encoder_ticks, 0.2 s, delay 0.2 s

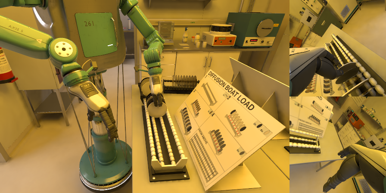R joints 85 56 -113 106 36 -48 79, 487 -274 212, 0 0 -100, 100 0 0, 96, tips 15 -12 123, 21 106 124, 4 106 125. L joints 38 22 -65 92 25 -65 17, 440 62 118, 0 21 -98, -74 66 14, 4, tips 15 -37 124, 21 -57 125, 4 -56 124. Torso joints 519. Base. Camera 818 -456 517, -57 65 -50, 75 66 1
3010,2680,758,3258,2459,1499,2941,96,15,-12,123,21,106,124,4,106,125,2477,2296,1311,3092,2332,1309,2239,4,15,-37,124,21,-57,125,4,-56,124,519,0,0,2048

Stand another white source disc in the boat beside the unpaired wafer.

3010,2680,758,3258,2459,1499,2942,96,15,-12,123,21,106,124,4,106,125,2481,2294,1313,3098,2334,1300,2241,6,14,-35,124,21,-57,125,4,-57,124,519,0,0,2048
